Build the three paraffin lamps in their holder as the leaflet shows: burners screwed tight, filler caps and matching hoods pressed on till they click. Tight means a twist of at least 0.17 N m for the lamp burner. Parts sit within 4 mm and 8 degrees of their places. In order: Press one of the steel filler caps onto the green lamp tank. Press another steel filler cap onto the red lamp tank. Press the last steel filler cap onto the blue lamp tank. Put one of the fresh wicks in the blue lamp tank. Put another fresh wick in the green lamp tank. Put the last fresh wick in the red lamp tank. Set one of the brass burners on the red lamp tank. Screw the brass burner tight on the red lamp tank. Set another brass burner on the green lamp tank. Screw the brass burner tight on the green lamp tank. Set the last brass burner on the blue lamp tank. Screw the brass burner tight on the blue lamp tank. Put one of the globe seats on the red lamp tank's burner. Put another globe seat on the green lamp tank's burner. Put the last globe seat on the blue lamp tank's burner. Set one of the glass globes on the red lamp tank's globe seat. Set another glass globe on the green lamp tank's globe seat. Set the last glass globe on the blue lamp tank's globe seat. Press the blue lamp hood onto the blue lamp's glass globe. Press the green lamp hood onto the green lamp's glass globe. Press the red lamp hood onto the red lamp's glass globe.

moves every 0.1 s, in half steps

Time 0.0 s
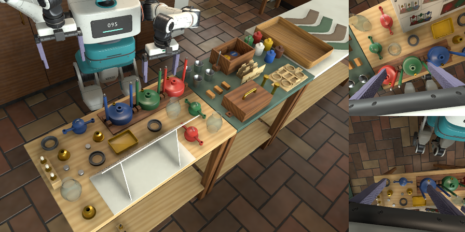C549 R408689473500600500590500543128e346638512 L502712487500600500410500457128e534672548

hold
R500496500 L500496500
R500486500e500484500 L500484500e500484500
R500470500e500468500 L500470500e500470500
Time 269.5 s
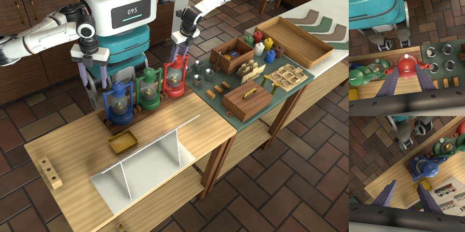C549 R437704460500600500599500489066e367662451 L522713524486597518579500562051e573649575

L500518500
L500516500
L500510500
hold
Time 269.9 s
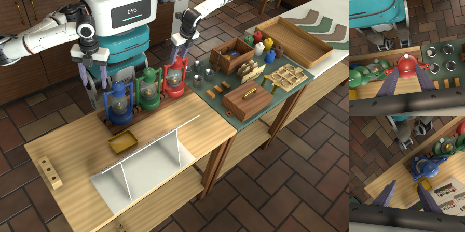C549 R437704460500600500599500489066e367662451 L522716524486597518579500562051e573650574

hold
L500504500
L500502500
L500496500
L500490500
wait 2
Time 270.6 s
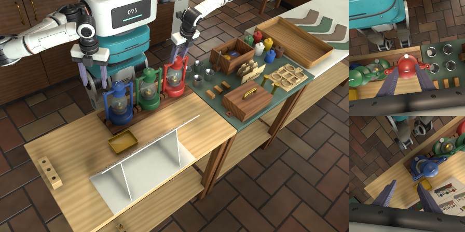C549 R437704460500600500599500489066e367662451 L522715524486597518579500562051e573649574

hold
L500500500
L500506500500500500515
hold
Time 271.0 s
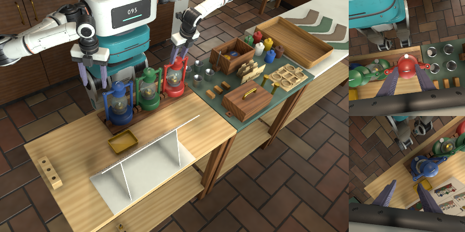C549 R437704460500600500599500489066e367662451 L522716524486597518579500562055e573650574

hold
hold
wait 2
R500488500 L500490500
R498474501 L501474502
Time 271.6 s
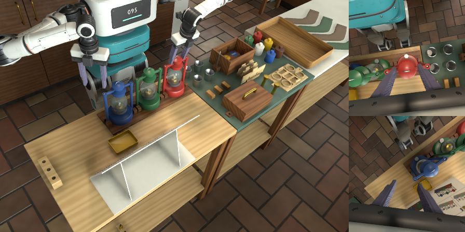C549 R437703460500600500599500489066e367662451 L522715524486597518579500562066e573649575

R494458500 L500452506
R485446501 L501436515e495466518
R472450503 L504428532
R458464505e466482524 L506432551
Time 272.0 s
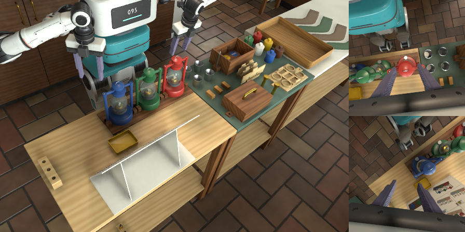C549 R434693460500600500599500489066e367659451 L522702528486598517579500562066e572643579

R447482507e449482538 L505446555
R446494507e442496542 L505460553
R451500505e454500538 L504472545
R463500504e464502531 L504480532
